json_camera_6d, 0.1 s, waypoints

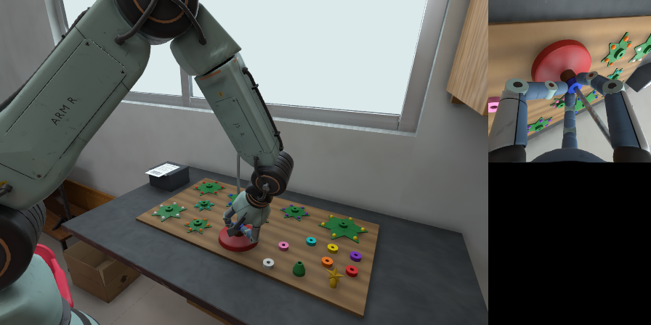R -9 176 716, -27 62 73, -42 -76 50, 20, tips 0 -12 132, 19 9 147, -18 11 147. Base. Camera 482, 0 -93 -36
{"arm": {"position": [-0.009, 0.176, 0.716], "rotation": [-0.869, 0.174, -0.463, -0.417, -0.762, 0.495], "gripper": 0.020, "thumb": [0.000, -0.012, 0.132], "index": [0.019, 0.009, 0.147], "middle": [-0.018, 0.011, 0.147]}, "base": [0.000, 0.000, 0.000]}

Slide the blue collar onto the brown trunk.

{"arm": {"position": [-0.009, 0.175, 0.715], "rotation": [-0.860, 0.180, -0.477, -0.430, -0.759, 0.489], "gripper": 0.025, "thumb": [0.000, -0.012, 0.132], "index": [0.022, 0.011, 0.146], "middle": [-0.022, 0.013, 0.147]}, "base": [0.001, 0.000, 0.001]}
